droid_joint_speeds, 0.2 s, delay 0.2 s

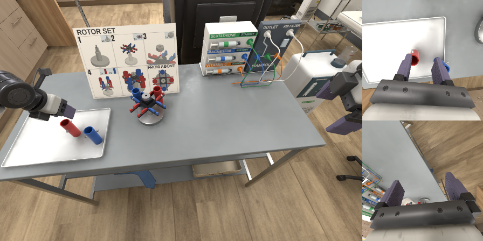R joints -26 127 31 109 -59 78 -41, 454 -363 291, 2 1 -100, -96 27 -1, 94. L joints 86 64 -85 96 81 -74 23, 582 401 144, 33 -6 -94, -18 -98 0, 47. Torso joints 298. Base. Camera 232 -2 586, 57 -1 -82, -2 -100 0

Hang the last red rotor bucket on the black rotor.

[0.00, 0.00, 0.00, 0.00, 0.00, 0.00, 0.00, 0.00, -0.05, 0.04, 0.00, 0.01, -0.01, 0.05, -0.03, 0.50, 0.000, 0.000, 0.000, 0.00]
